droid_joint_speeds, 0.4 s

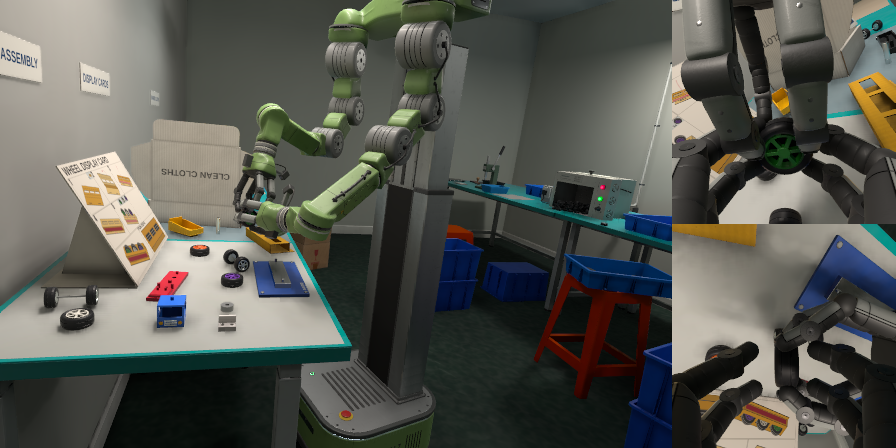R joints -32 -13 48 71 151 103 77, 485 75 937, 29 24 -93, -25 95 17, 40, tips 19 -28 147, 18 27 146, -18 28 146, -18 -28 146. L joints 20 -13 57 19 113 -107 -23, 491 87 916, 28 -94 -19, -86 -15 -49, 29, tips 19 22 145, 18 -23 145, -18 -22 145, -18 22 145. Torso joints 810. Base. Camera 828 1107 1159, -49 -84 -22, -87 49 9

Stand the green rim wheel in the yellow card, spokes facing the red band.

[0.00, 0.03, -0.04, -0.03, 0.02, -0.05, 0.02, 0.68, 0.000, 0.000, 0.000, 0.000, 0.000, 0.000, 0.000, 0.000, 0.000, 0.000, 0.000, 0.000, 0.00, 0.00, 0.00, 0.00, 0.00, 0.00, 0.00, 0.89, 0.000, 0.008, 0.004, 0.000, -0.006, 0.006, 0.000, -0.007, 0.004, 0.000, 0.009, 0.005, 0.000, 0.000, 0.000, 0.000]
